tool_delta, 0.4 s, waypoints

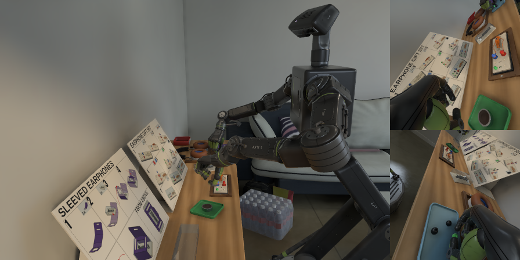R 114 567 1640, -5 100 -5, -47 -7 -88, 4, tips 18 33 106, 18 61 107, 6 43 74, -10 40 66, -21 39 59. L 25 457 1004, -34 94 5, 50 22 -84, 7, tips 18 -31 107, 18 -63 108, 6 -43 74, -10 -40 66, -21 -40 59. Base. Camera 567, -1 25 97, 100 3 0

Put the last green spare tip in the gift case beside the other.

R498500498500500500501t500499501i500500501m500500500l500500500 L500499500500500500499t500500500i500500500m500500500r500500500l500500500 B500500500
